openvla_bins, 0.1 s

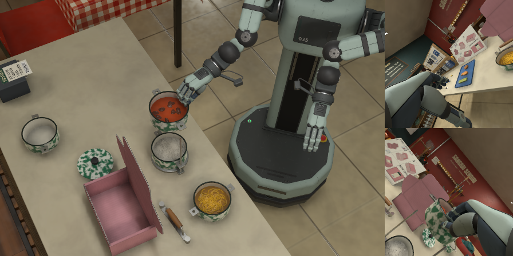R -16 -79 1633, -41 75 52, -67 14 -73, 0, tips 14 37 103, 17 48 105, 4 45 105, -10 48 101. L 351 34 1594, -11 82 56, 25 -52 82, 81, tips 13 10 103, 18 -89 104, 3 -89 105, -11 -90 102. Base. Camera 1574, 2 -57 -82

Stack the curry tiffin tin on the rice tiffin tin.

128 132 134 127 130 127 1 128 128 128 128 128 128 128 128 128 128 128 128 128 128 128 128 128 128 255 128 128 128 128 128 128 128 128 128 128 128 128 128 128 128
